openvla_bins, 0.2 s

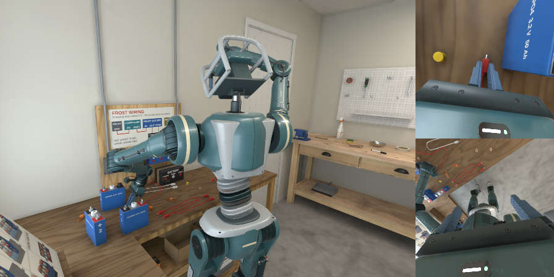R 72 -245 1142, -3 97 22, 91 -7 42, 110. L -428 363 1200, -41 91 -6, -55 -20 81, 14. Base. Camera 654, 3 -97 -22

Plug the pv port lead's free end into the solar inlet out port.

128 128 128 128 128 128 255 128 128 128 128 128 128 0 128 128 128
